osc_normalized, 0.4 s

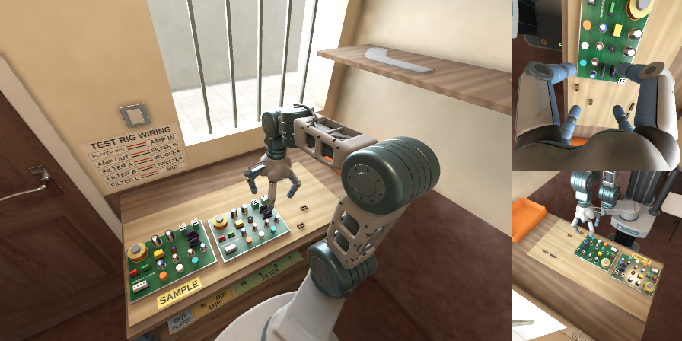R 417 -146 202, 1 1 -100, 82 -58 0, 99, tips 0 -59 157, 59 0 158, 0 59 158, -59 0 157. Base. Camera 15 125 714, 67 -35 -65, -46 -89 0

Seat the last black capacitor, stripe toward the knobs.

[-0.472, -0.597, 0.001, 0.000, 0.000, 0.000, -0.25, 0.000, 0.000, 0.000, 0.000, 0.000, 0.000, 0.000, 0.000, 0.000, 0.000, 0.000, 0.000, 0.000, 0.000, 0.000]
